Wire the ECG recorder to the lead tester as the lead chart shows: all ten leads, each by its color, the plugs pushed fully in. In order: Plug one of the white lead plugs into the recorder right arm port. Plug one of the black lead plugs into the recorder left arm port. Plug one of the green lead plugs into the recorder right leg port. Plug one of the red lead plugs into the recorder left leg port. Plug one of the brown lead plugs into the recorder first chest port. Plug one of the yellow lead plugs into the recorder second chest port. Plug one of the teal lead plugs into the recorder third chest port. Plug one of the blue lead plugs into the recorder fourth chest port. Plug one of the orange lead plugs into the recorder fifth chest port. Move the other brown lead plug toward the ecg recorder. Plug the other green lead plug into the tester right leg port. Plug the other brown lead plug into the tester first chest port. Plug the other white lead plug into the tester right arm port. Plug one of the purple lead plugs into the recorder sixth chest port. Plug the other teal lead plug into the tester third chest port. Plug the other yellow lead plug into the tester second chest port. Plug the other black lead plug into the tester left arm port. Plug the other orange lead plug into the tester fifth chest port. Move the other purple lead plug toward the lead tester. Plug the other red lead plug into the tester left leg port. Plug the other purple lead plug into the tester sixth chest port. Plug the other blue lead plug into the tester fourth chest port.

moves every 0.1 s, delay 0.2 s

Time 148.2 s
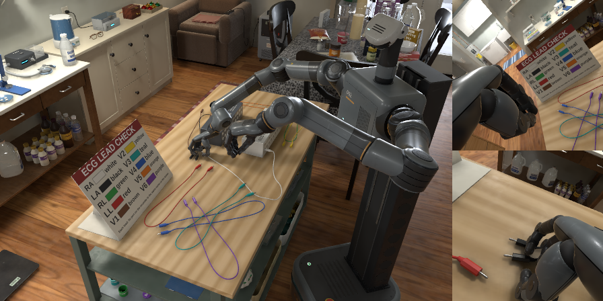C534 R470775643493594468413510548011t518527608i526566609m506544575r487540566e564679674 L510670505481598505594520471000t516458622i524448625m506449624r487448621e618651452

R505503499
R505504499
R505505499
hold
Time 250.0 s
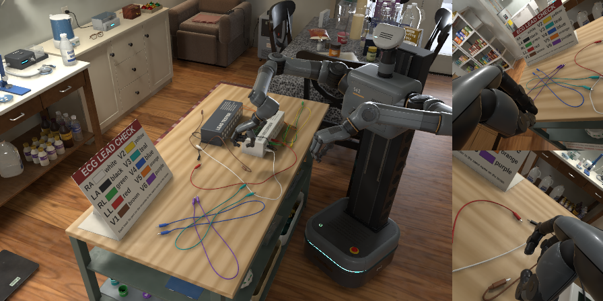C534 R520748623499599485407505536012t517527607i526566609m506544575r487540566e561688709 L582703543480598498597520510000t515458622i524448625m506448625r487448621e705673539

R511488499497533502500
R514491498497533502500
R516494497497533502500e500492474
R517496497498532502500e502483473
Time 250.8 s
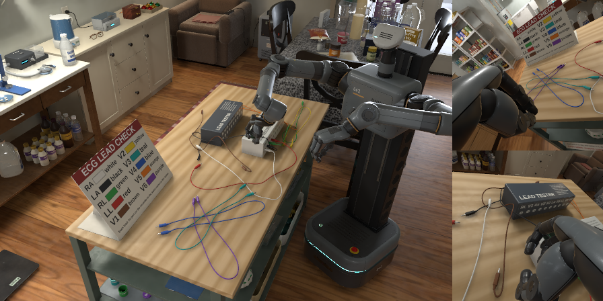C534 R530740622478597487478508597012t517527607i526566609m506544575r487540566e561682689 L582703543480598498597520510000t515458622i524448625m506448625r487448621e705673539

R523499496500532503500e508486477
R527500495499530503500e508486480
R540502493499519502500e510480483
R552507492500508501500e512476485
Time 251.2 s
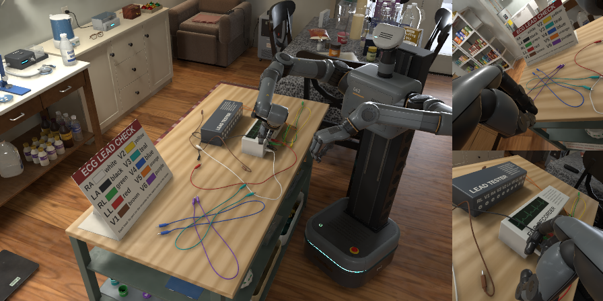C534 R540739621469595499525509596012t517527607i526566609m506544575r487540566e563676679 L582703543480598498597520510000t515458622i524448625m506448625r487448621e705673539

R552519494e510486484
R543531495e504503485
R524537497e500513488
R507535499
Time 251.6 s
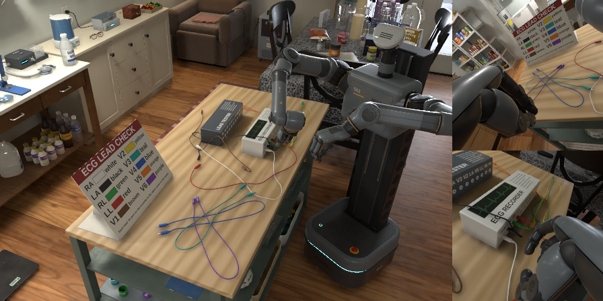C534 R560744618467594503537510592012t517527607i526566609m506544575r487540566e568668672 L583703543480598498597521510000t515458622i524448625m506448625r487448621e705673539

R501522501
R500507501
hold
hold
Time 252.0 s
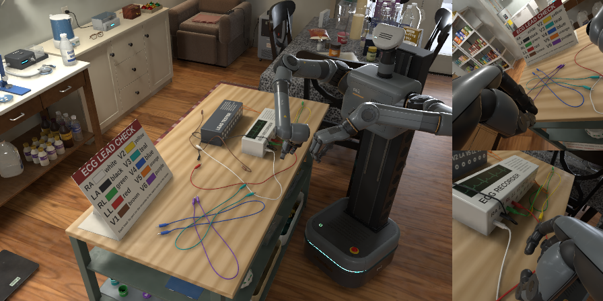C534 R564756617467595503537510592012t517527607i526566609m506544575r487540566e568673667 L582703543480598498597520510000t515458622i524448625m506448625r487448621e705673539

hold
hold
B500500504
B500500514
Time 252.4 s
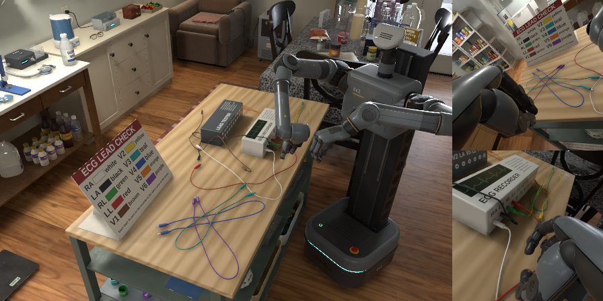C534 R564756617468595503537510593012t517527607i526566609m506544575r487540566e568673668 L582703543480598498597520510000t515458622i524448625m506448625r487448621e705673539

B500500530
R502500498 L502500499 B500500546
L503500498 B500500558
L503500498 B500500566
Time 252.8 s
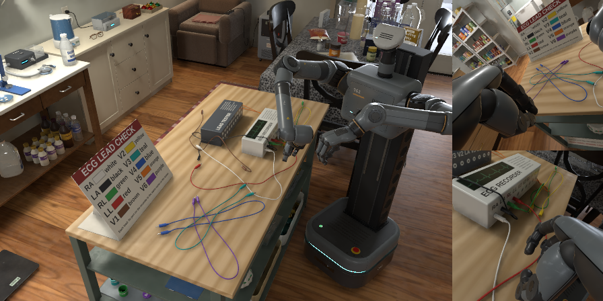C534 R566756611468595501531510594012t517527607i526566609m506544575r487540566e568673663 L589703538480598497597520516000t515458622i524448625m506448625r487448621e710673540

B500500570
B500500572
B500500570
Li500501500 B500500565
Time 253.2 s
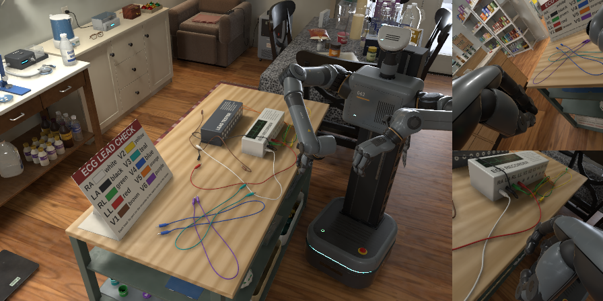C534 R580756588468595494512510599012t517527607i526566609m506544575r487540566e570674641 L617703521481598493592520535000t515458622i524448625m506448625r487448621e734673547

B500500556
B500500544
B500500529
R498500501 L497499501 B500500514
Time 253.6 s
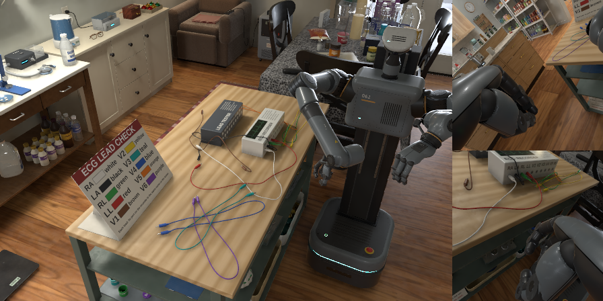C534 R597756570470595489493510599012t517527607i526566609m506544575r487540566e577674619 L645703511482598490583521551000t516458622i524448625m506448625r487448621e756673560

R498500501 Li500502499 B502500503
R498500501 B508500498
B516500498
L499502498 B524500499
